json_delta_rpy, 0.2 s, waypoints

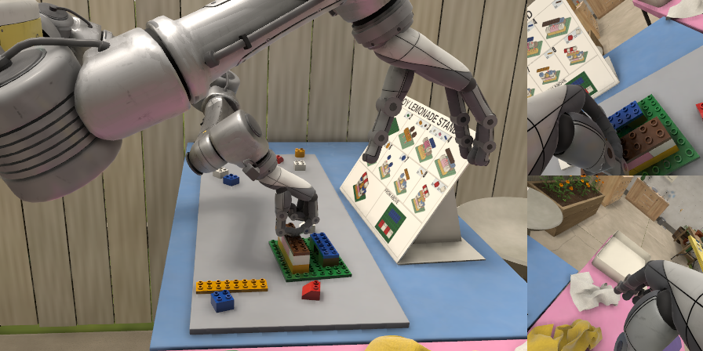R 686 -399 352, 0 0 -100, 100 0 0, 104, tips 9 -10 133, 25 112 135, 7 113 135, -11 113 131. L 598 -37 66, 1 -2 -100, -99 -16 -1, 0, tips 19 -45 119, 21 -54 119, 7 -47 71, -11 -45 62. Base. Camera 447 -998 538, 9 94 -34, 100 -8 2

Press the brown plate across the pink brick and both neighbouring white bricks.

{"right": {"position": {"x": 3.6, "y": -0.8, "z": -1.8}, "rotation": {"roll": 0.0, "pitch": 0.2, "yaw": 0.0}}, "left": {"position": {"x": -0.4, "y": 0.9, "z": -11.3}, "rotation": {"roll": 1.3, "pitch": 0.8, "yaw": 0.0}, "thumb": {"thumb_x": 2.0, "thumb_y": -23.0, "thumb_z": -8.0}, "index": {"index_x": 3.8, "index_y": 18.8, "index_z": -8.9}, "middle": {"middle_x": 0.0, "middle_y": -1.0, "middle_z": -3.0}, "ring": {"ring_x": 0.0, "ring_y": -1.0, "ring_z": -2.0}}, "base": {"forward": 0.1, "left": -0.1, "turn_left": 0.0}}
